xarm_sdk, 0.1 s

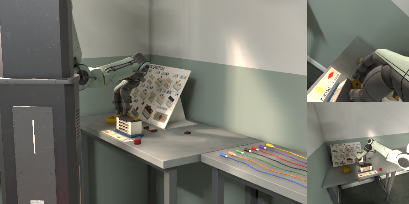R 493 -193 94, 0 0 -100, 80 61 0, 25, tips 19 34 149, 31 79 150, 9 78 150, -13 48 80. Base. Camera -1643 -488 545, 98 7 -19, 7 -100 0
arm.set_servo_cartesian([493.4, -193.1, 93.8, 179.9, 0.2, 127.3])
arm.set_gripper_position(187)
arm.move_thumb(19.4, 34.0, 148.6)
arm.move_index(30.9, 78.5, 149.6)
arm.move_middle(8.6, 78.4, 149.7)
arm.move_ring(-13.4, 48.2, 79.7)
base.move(0.0, 0.0, 0.0)

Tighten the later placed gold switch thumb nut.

arm.set_servo_cartesian([494.3, -193.2, 93.7, 180.2, -0.1, 150.3])
arm.set_gripper_position(157)
arm.move_thumb(19.4, 33.0, 148.7)
arm.move_index(30.9, 74.6, 149.6)
arm.move_middle(8.6, 73.4, 149.6)
arm.move_ring(-13.4, 48.1, 79.2)
